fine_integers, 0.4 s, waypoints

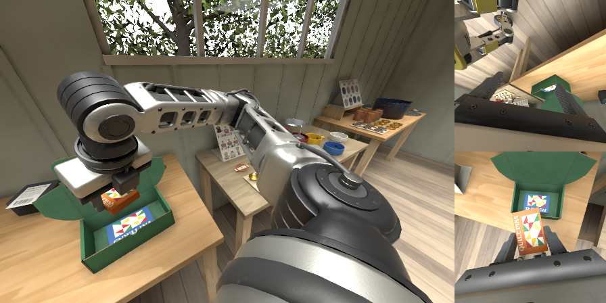R 391 -156 303, 47 0 -88, 0 -100 0, 54. L 308 157 249, 6 -50 -87, 99 12 0, 106. Base. Head -60 31. Camera 85 -78 533, 43 -74 -51, -87 -50 0
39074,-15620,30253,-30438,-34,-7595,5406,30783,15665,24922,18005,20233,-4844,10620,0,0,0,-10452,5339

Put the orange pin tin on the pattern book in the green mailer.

39018,-15740,30260,-30439,-37,-7593,4532,30792,15659,24915,17999,20217,-4841,10620,6490,-709,-2157,-10430,5338
